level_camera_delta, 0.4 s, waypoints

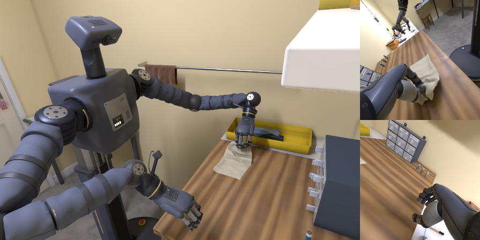R -22 553 460, 18 98 10, 92 -13 -37, 34, tips 15 23 124, 21 71 125, 4 71 125, -12 72 121, -28 74 109. L 235 573 861, -7 100 2, 47 1 88, 0, tips 12 -44 122, 17 -56 126, 4 -57 125, -13 -49 122, -27 -52 109. Base. Camera 768, -4 44 90, 100 8 0

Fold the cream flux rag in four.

R500500500500500500501t499501500i500500500m500500500r500500500l500500500 L494475486500500500500t506479490i503518493m501507497r500499500l500500500 B500500500
